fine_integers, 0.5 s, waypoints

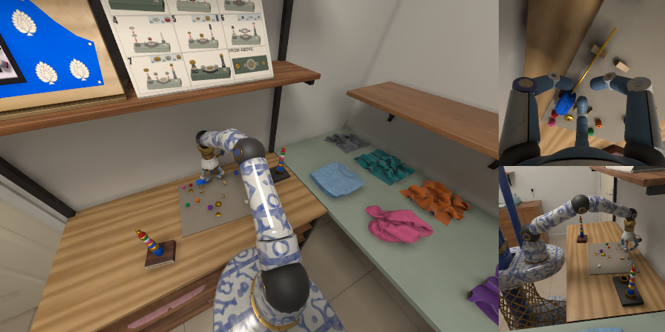R 657 24 822, 0 0 -100, -99 10 0, 28, tips 0 -22 133, 19 11 133, -19 11 132. Base. Camera 14 115 1501, 65 -32 -69, -44 -90 0
65738,2407,82195,-21040,23279,-38,2837,0,-2248,13285,1908,1082,13270,-1901,1135,13228,0,0,0

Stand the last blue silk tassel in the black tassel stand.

65677,2330,79859,-21038,23364,-93,2843,0,-2230,13231,1917,1089,13281,-1936,1066,13217,9,-6,-2
